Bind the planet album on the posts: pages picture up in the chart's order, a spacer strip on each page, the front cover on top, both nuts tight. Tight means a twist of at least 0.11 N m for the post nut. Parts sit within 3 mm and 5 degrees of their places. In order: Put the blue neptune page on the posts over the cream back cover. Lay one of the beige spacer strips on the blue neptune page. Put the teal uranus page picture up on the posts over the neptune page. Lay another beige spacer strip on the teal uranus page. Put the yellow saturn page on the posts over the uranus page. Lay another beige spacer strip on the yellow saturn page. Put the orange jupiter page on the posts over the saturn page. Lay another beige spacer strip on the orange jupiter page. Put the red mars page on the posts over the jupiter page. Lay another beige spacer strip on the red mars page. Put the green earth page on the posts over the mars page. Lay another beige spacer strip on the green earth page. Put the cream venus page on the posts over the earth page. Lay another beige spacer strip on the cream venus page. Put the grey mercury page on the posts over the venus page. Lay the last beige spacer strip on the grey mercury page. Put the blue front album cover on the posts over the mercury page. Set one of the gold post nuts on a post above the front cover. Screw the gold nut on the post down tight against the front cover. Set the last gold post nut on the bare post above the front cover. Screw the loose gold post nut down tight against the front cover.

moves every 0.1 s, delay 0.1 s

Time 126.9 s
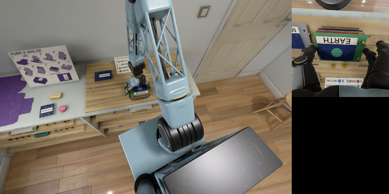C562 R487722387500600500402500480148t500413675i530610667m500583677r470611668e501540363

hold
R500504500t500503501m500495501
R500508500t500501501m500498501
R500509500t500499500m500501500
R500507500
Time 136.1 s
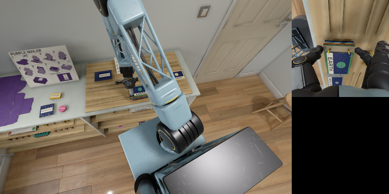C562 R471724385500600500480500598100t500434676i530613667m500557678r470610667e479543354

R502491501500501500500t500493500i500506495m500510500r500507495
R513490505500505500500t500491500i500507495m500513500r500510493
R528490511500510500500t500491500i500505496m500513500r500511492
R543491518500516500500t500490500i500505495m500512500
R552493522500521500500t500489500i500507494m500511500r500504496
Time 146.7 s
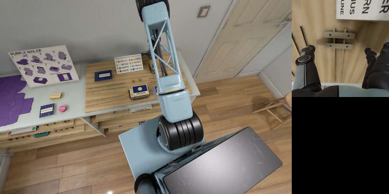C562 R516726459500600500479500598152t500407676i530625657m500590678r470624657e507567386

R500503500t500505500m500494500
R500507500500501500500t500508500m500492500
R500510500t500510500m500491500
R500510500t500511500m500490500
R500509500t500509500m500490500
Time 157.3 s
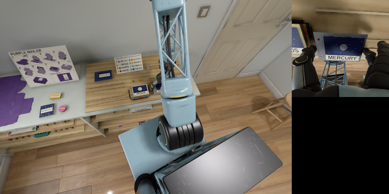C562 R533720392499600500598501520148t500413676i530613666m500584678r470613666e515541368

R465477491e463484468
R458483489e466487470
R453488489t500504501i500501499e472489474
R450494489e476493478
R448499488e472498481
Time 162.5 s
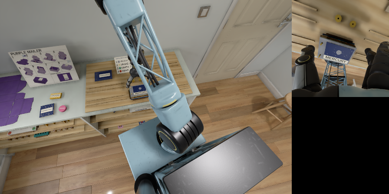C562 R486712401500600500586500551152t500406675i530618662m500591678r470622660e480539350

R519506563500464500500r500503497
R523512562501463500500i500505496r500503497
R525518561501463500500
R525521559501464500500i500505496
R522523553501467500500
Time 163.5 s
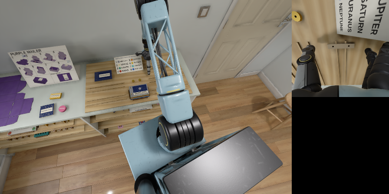C562 R506725456500600499486501599152t500407676i530623659m500591678r470625657e506565384

hold
hold
R500505500500500500500t500502500i500502498m500497501
R500509500500499500500t500505500m500494501
R500511500t500508499m500491500
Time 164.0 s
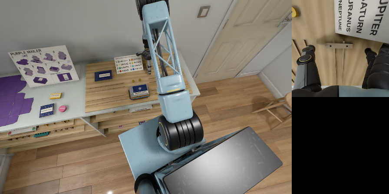C562 R506726457500600500483500599152t500408676i530623659m500590678r470625657e507566386

R500510500t500510500m500490500
R500508500t500510499m500490499
R500507500t500509500m500490500
R500506500t500507500m500490500
R499505500t500506500m500489500
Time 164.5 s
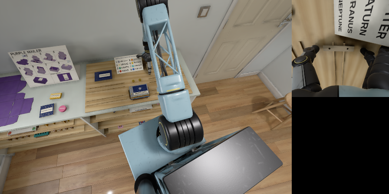C562 R506731457500600500482500598129t500422676i530622659m500574678r470625657e507569387

Rt500507500m500488500
Rt500509500m500488500
Rt500510500m500487500
Rt500510500m500489501
Rt500509500m500494501
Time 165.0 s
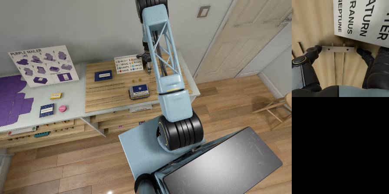C562 R506732457500600500482500598109t500429676i530622659m500561677r470625657e507570388

Rt500509500m500494500
Rt500509500
Rt500503500m500499500
R500501499t500500501i500501499m500495501r500497503
R500500499i500498501r500493506
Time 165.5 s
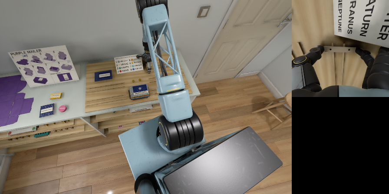C562 R506732457500600500482500598099t500437676i530622659m500559677r470625657e507570388

R500497499t500502500i500497502m500492500r500493506
R501493497t500503500i500498502m500493500r500495504
R503487490500502500500t500504500r500495504
R506482479500505500500t500505500i500502498
R506479467500507500500i500501499r500496503
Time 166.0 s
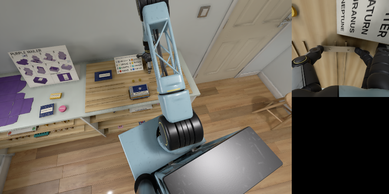C562 R507728454500600500484500599098t500435676i530616665m500556678r470616664e507567386

R504479458500507500500t500504500r500498501
R498479452499506500500
R492480447499505500500r500498501
R482483444
R474487442
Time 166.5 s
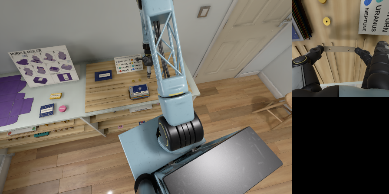C562 R506717430500600501495499600097t500436676i530613666m500556678r470612667e506549373

R468490442499498499500
R465493443499496499500
R462496446499495500500
R462498450499494500500
R464500456499494500500
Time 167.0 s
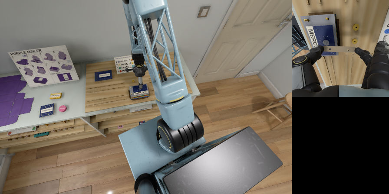C562 R488713401500600501490499599097t500436676i530613666m500556678r470612667e496537358

R467501462499494500500
R475502471499496500500
R483502480499497500500
R491501489
hold
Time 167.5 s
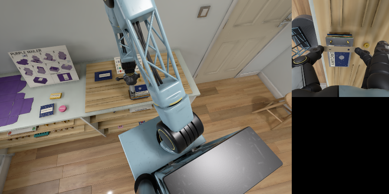C562 R475714385501600500482500598097t500436676i530613666m500556678r470612667e486535349

hold
hold
hold
R496502500
R492505500
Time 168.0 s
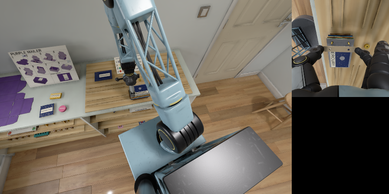C562 R474714384500600500482500598097t500436676i530613666m500556678r470612667e486535348

R493508500
R496510500
R499510501
R500509501
R500508500
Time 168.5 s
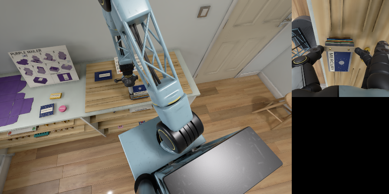C562 R471718384500600500482500598097t500436676i530613666m500556678r470612667e483538351

R500507500
R500504500
hold
hold
R500501500t500503500i500502498m500496500r500499501
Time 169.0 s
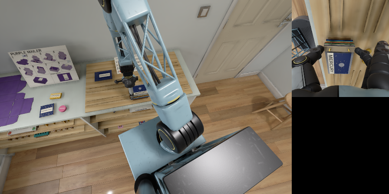C562 R471721384500600500482500598097t500436676i530613666m500556678r470612667e482541353

Rt500501500i500501499m500499500r500499500
R500501500t500499500i500501499m500501500r500500499
Rr500501499
Rt500499500m500501500
R500498500t500499500m500501500
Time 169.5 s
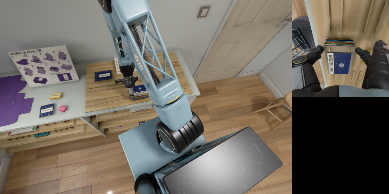C562 R471721384500600500482500598100t500435676i530610669m500558678r470612667e482541353

R500495500t500496500i500504497m500503500
R499491500500498500500t500494500i500508494m500508500r500504498
R489489503500494500500t500492500i500510492m500511500r500508494
R477488507500488500500t500491500i500507494m500512500r500509493
R465490512500481500500t500490500i500505496m500511500r500507494
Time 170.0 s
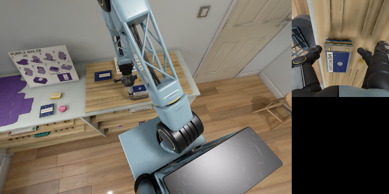C562 R468717385500600500476500597116t500428676i530613666m500567678r470617663e482539351

R458494518500476500500t500490500i500504497m500511500r500505496
R452499525500472500500t500489500i500513489m500511500
R448502531500468500500t500491501i500511491m500511500r500502498e483519509
R447506536500466500500t500492501m500510500
R447508539500464501500
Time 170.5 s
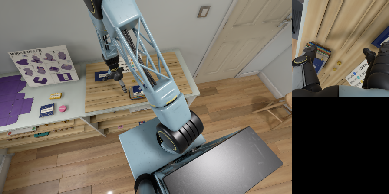C562 R444716398501600500432501573150t500413676i530623659m500586678r470624657e475543351

R448510542500464501500t500496499m500503500
R449511542501464501500t500497499
R451512541501465501500
R454512539501467501500
R461511535500471501500
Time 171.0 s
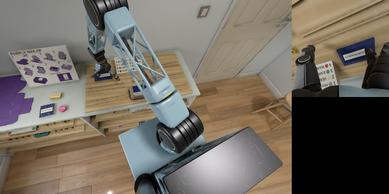C562 R418721419501600500401501516152t500407676i530625657m500591678r470624657e469561364

R467510530500476501500
R475508523501482502500
R483506516501487502500
R492502508
hold
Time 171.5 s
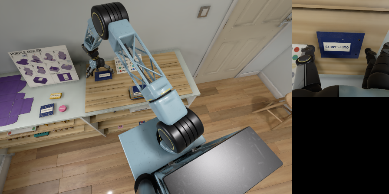C562 R404725432500600500402500480152t500407676i530625657m500591678r470624657e467578374

R500499500501500500500
R500500500
hold
hold
hold
R501504500
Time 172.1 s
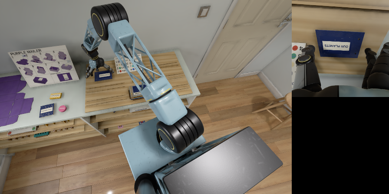C562 R404725433500600500402500480152t500407676i530625657m500591678r470624657e467579374

R502508500
R502512501
R501513500
R500512500
R500509500
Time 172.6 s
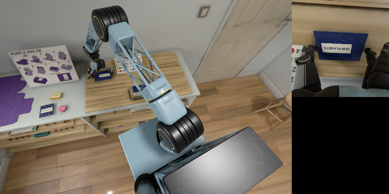C562 R404731433500600500402500480152t500407676i530625657m500591678r470624657e466582375

R500505500
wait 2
Rt500503500m500498500
Rt500506500m500495500
Rm500494500
Rt500506500m500494500
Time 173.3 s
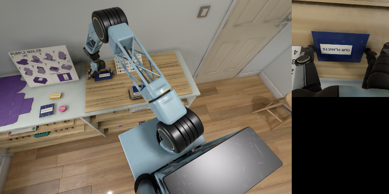C562 R404732433500600500402500480152t500409675i530625657m500590678r470624657e466583376

R501500499t500502501m500498501
R501498500t500504502i500498502m500494503r500497503
R500495500i500496504m500493503r500495504
R501492499t500504501i500494505m500492502r500494505
R509489495i500495504m500493502r500493505
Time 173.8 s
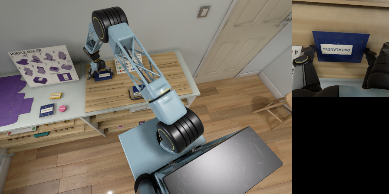C562 R404731433500600500402500480152t500411676i530623659m500587678r470622659e466583375

R518486490i500496503r500495504
R529483485t500505502i500495504m500494502r500495504
R537482482
R545482479499499500500i500496503r500495503
R550482477
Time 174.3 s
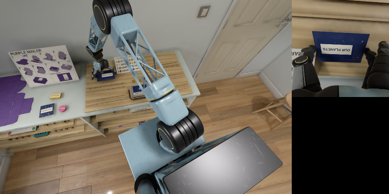C562 R415724427500600501402500480152t500411675i530615665m500587678r470614665e473570373

R555483475
R557484473
R560486472e528466486
R561488473
R559490473
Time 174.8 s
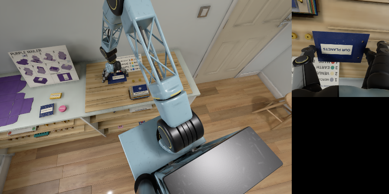C562 R444716413499600500402499479152t500412676i530613667m500587678r470610667e488550367

R558492473
R555495474
R550498476
R543500479
R536502481500501499500
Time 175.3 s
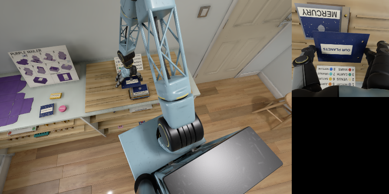C562 R473712399499600500402499479152t500412676i530613667m500587678r470610667e503538361

R527502486
R518502490
R510502495
hold
hold
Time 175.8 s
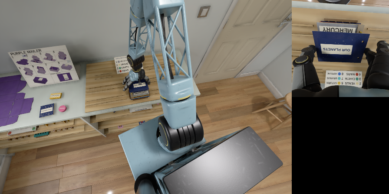C562 R486713392500600500402500479152t500412676i530613667m500587678r470610667e508535360

hold
R501501497
R502503492
R503506488
R503508488
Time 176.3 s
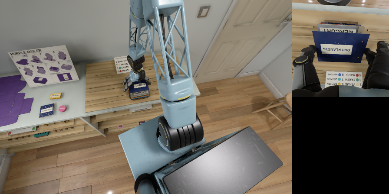C562 R486714391500600500402500479152t500412676i530613667m500587678r470610667e507535360

R502509492
R501508496
R501507499
R500507500
R500508500
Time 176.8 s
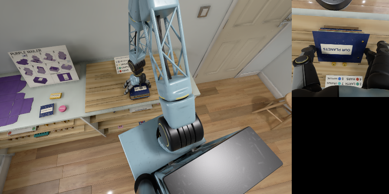C562 R487718387500600500402500479152t500412676i530613667m500587678r470610667e505538361

R500507500
R500504500
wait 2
R500501500t500502501i500499500m500497501
Rt500501500i500501500m500500501
Rt500499500i500501500m500501500
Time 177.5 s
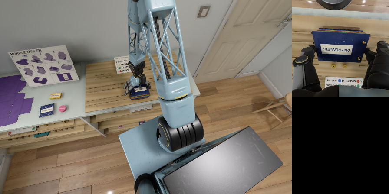C562 R487721387500600500402500479152t500411676i530612667m500587678r470610667e503540363

R500500500
R500496500t500499500m500501500
R500491500t500499500i500500499
R500486500t500497500i500499500m500502500
R500485500i500505496r500507496
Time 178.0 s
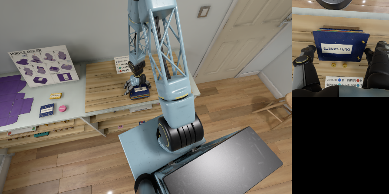C562 R487720387500600500402500479152t500410675i530612667m500590678r470610667e504538362

R500489500r500509494
Rt500500501i500516487r500510493
Ri500511491r500507494
Ri500509492r500505496
Rt500503500i500506495m500497500r500503497
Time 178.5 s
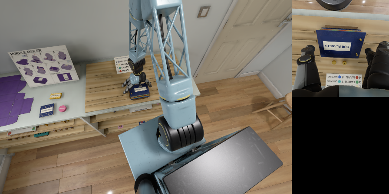C562 R487715387500600500402500479152t500406676i530619662m500591677r470621660e506535359

R498500503t500506500m500493501r500502498
R494499507500499500500t500508500m500491501
R491499510500497500500t500509499m500490500
R490499511500496500500t500510500m500490500
R489499514500496500500t500509500m500490500
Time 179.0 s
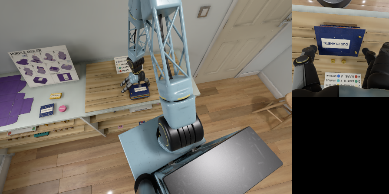C562 R485715390500600500403500477142t500416676i530623658m500580679r470624657e506536360

R489500516500496500500t500508500m500490500
R489500518500495500500t500507500m500489500
R488501518500495501500t500506500m500489500
R489503518500494501500t500507500m500489500
R491505519500494500500t500508499m500489499
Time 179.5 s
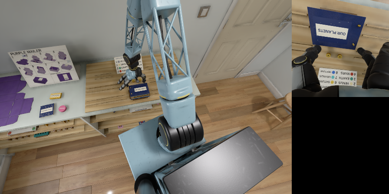C562 R479715398500600500405500469113t500428677i530624658m500564678r470625657e507539363

R491506518500493500500t500508499m500489499
R492507517500493500500t500508499m500489500
R494508516501493500500t500509500m500489501
R495509516501493500500t500509500m500489500
R496510514500493500500t500510500m500489500
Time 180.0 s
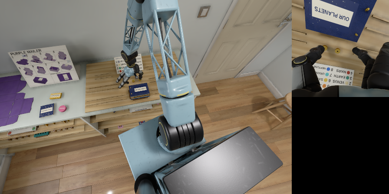C562 R475718408500600500409500458085t500439676i530624658m500547678r470625657e507545369

R497510513500493500500t500510500m500495500
R498511511500494501500t500510500m500496500
R498510510501494501500t500510500
R500510508500495500500t500511500
R500508507500496500500t500501500m500496500r500499501
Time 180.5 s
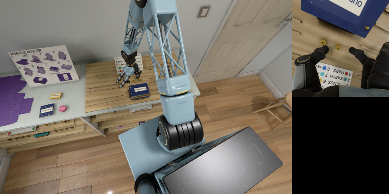C562 R473724414500600500415500447062t500453676i530624658m500537678r470625657e508551375

R500506505500497500500t500501500i500498502m500495499r500495504
R500505503t500502500i500501499m500501500r500501500
R499502501501499500500t500502500m500501500r500501499
Rt500503500i500499500m500498500r500498502
R500499500i500502498m500501500r500501499
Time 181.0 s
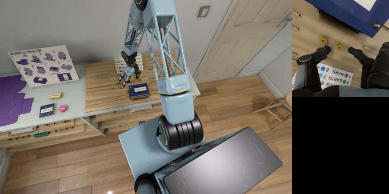C562 R473727416500600500418500443054t500457676i530623659m500535678r470624657e508554378

Rm500499500r500501499
Rt500503500i500503497m500502500r500502498
Ri500505496m500502500
R500503501t500503500i500504497m500497500
R501509502t500506500m500493500
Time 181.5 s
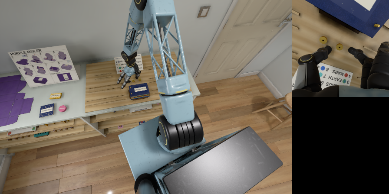C562 R473727417500600500418500443052t500461676i530621660m500536678r470624657e508554378

R501512502t500509500m500489500
R500512501t500511500m500489500
R500508500t500512500m500489500
Rt500512500m500490500
Rt500512500m500495500
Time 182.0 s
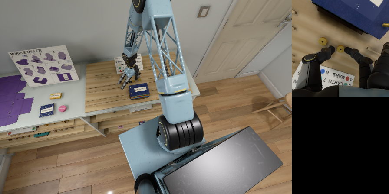C562 R474731418500600501418501443026t500472676i530624657m500521678r470624657e506557380

Rt500506500m500496500
R498504498499500501500t500502499m500496499r500500501
Rt500504498i500495505m500491497r500496504
Rt500506497i500493506m500491496r500493506
Rt500507498i500493506m500491497r500493506
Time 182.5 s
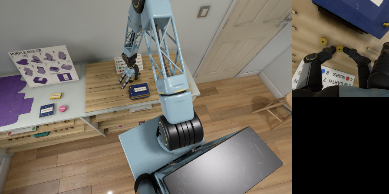C562 R473731418501600501418501443019t500475676i530622659m500517678r470623659e505557380

Ri500492506m500492497r500492506
Ri500492506m500493498r500492506
Ri500492506r500492506
Ri500492505r500492505
Ri500494504r500492505
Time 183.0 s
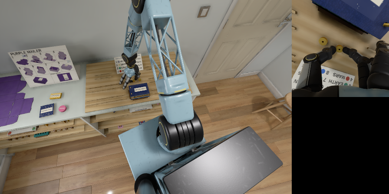C562 R474731418501600501418501443019t500475676i530610668m500517678r470611668e505557380

hold
Ri500496502r500494503
R499502499
R499501499r500496502
Ri500497502r500496502
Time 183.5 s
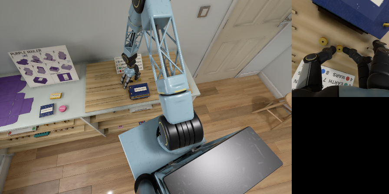C562 R474731418501600501418501443019t500475676i530603673m500517678r470601673e506557380

R498500499i500496502m500492497
R499499499
R499497499
R500494499
R499490497500497500500i500499500
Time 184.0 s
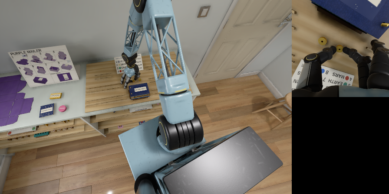C562 R473730417500600500418500443018t500475676i530599675m500517678r470598675e507557380

R496486493500491500500
R492483488500483500500
R490480484500476500500e505484489
R489479480499471500500e507483488
R489479477499466500500e510484489
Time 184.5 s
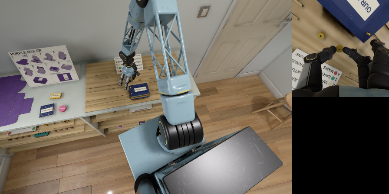C562 R470722412500600500437500422018t500475676i530597675m500517678r470598675e509551376

R491481476500462500500e513486491
R492482476500460500500
R494486475500458500500
R497490476499457500500
R499494477499458500500
